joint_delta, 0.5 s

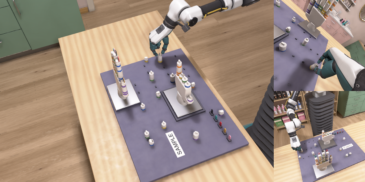R joints 3 45 90 38 -56 11, 461 -505 913, 0 0 -100, 99 -16 0, 7, tips 15 31 124, 15 63 125, 7 43 74, -10 40 66, -21 39 59. Torso joints 451. Base. Camera 952 329 1783, -25 -60 -76, -87 48 -9

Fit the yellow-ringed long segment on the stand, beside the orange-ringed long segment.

R500500500500500500493t500506500i501493500m500500500l500500500 B500500500
